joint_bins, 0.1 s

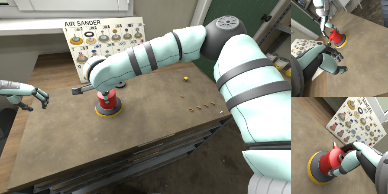R joints 116 42 -97 104 89 -85 126, 559 -30 102, 0 1 -100, 99 -12 0, 65, tips 12 1 105, 20 78 106, 6 78 105. L joints 71 66 -43 93 133 -87 -16, 548 200 121, 0 0 -100, -17 99 0, 24, tips 13 -21 105, 20 -58 105, 6 -57 105. Torso joints 165. Base. Head -21 36. Camera 194 -31 477, 60 -29 -74, -35 -93 8

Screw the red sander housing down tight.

136 115 120 113 155 112 161 157 128 128 128 128 128 128 128 128 128 128 128 128 128 128 128 128 74 128 128 128 128 128 128 128 128 128 128 128 128 128 128 128
